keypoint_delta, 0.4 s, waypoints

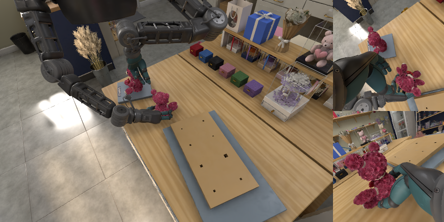R -87 692 565, 37 58 72, 89 0 -46, 75, tips 18 5 125, 25 94 125, 6 96 125, -10 43 55. L -137 520 598, 33 84 -44, 46 -55 -70, 41, tips 15 -19 124, 24 -75 125, 6 -74 125, -10 -40 65. Base. Camera 729, -7 78 63, 100 9 0

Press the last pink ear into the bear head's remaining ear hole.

R500502500514500493486501507t502554485i497470498m499471496r500500500 L487472497518503520511498505t500500500i500500500m500500500r500500500 B500500500
